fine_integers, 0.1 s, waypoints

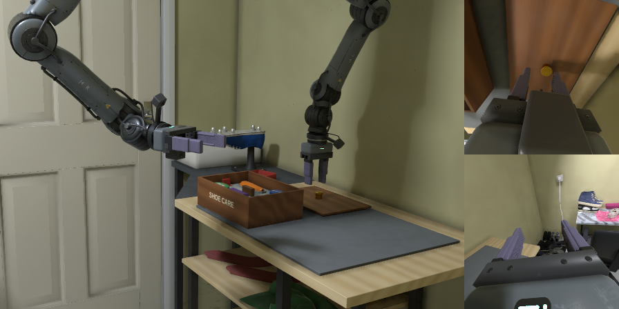R 211 -130 302, 91 42 0, 42 -91 0, 76. L -125 444 84, 0 0 -100, -1 100 0, 46. Base. Camera 1313 -727 528, -84 50 -20, 51 86 2
21122,-12977,30177,-19827,-4406,-19780,7586,-12469,44408,8438,-102,31409,-32,4582,0,0,0

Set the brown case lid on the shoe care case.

21087,-12917,30137,-19827,-4407,-19781,7586,-12007,45463,7513,-124,31402,-16,4582,26,-17,0
